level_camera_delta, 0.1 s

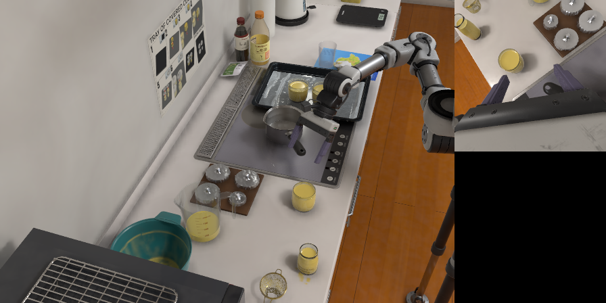R 177 1058 1141, -44 80 -42, -70 -1 71, 92. Base. Camera 1196, -4 67 74, 100 6 0

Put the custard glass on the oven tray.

R503516456500484499500 B500500500
